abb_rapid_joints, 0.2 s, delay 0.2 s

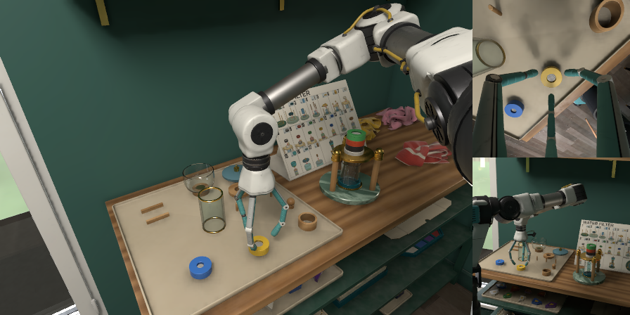R joints -23 98 0 120 -95 65 69, 332 -386 55, 0 0 -100, -81 59 0, 66, tips 0 -39 199, 34 20 199, -34 20 199. Torso joints 392. Base. Camera 225 164 575, 23 -85 -47, -97 -23 -6
MoveAbsJ [-22.8,98.5,0.1,119.7,-95.5,65.4,68.5], vmax, fine, tool0;
g_MoveTo 65.6;
Set_thumb [0.0,-39.3,199.0];
Set_index [33.6,19.6,199.2];
Set_middle [-34.1,19.9,199.3];
Set_torso [391.6];
Set_base [0.0,0.0,0.0];

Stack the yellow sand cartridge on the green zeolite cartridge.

MoveAbsJ [-36.5,101.1,8.1,118.0,-96.7,59.5,70.2], vmax, fine, tool0;
g_MoveTo 52.8;
Set_thumb [0.0,-32.7,199.0];
Set_index [27.3,15.4,199.3];
Set_middle [-27.9,15.7,199.3];
Set_base [0.0,0.1,0.0];
